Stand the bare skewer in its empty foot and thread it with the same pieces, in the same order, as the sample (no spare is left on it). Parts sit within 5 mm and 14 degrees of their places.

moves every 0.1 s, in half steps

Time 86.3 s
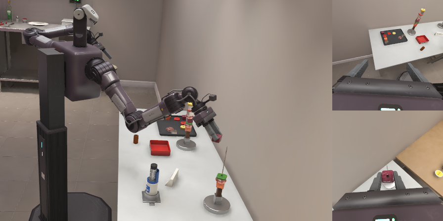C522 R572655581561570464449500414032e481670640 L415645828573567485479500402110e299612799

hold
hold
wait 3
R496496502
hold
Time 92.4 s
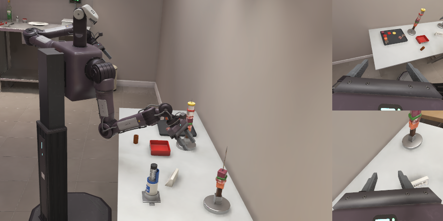C522 R549695637564574481447526419059e442698671 L415646829573567485479500402110e299612799

R465514604512498499500
R467514604510498496500
R469512607508498496500
R469514605508498498500
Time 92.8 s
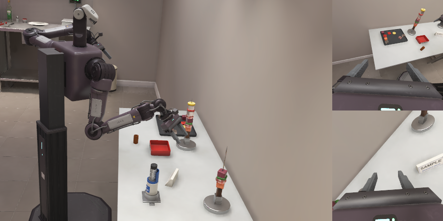C522 R542697658566574486448532421059e426696659 L415646829573567485479500402110e299612799

R471514605508498498500
R471514609506496498500
R471514609
R473514609502496500500
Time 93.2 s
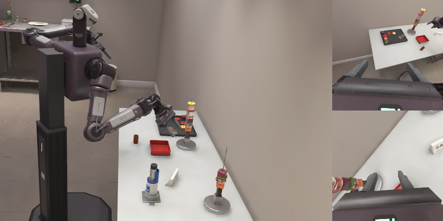C522 R534700685567574491449536422059e434685631 L415645828573567485479500402110e299612799

R473512607502494498500e620450458
R475512607500494498500e623462492
R475512605498494500500e615480532
R477508605496494500500e599498561
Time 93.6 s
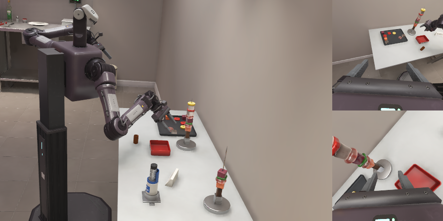C522 R529703706568573493452536420059e461676628 L415645828573567485480500402110e299612799

R479506605492492500500
R483508607490492500500
R485508607490492500500
R485510607488490501500
